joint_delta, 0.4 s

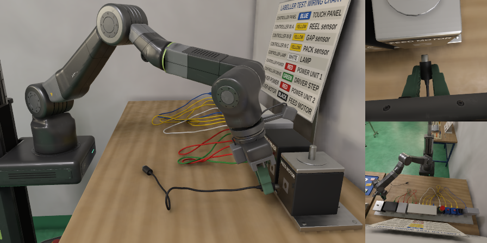R joints 36 63 36 13 65 -40, 670 -469 917, 34 0 -94, -1 -100 0, 17. Torso joints 432. Base. Camera 455 -1025 1242, 6 95 -30, 100 -7 -1

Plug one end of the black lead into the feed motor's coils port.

R498500500499499502483 B500500500
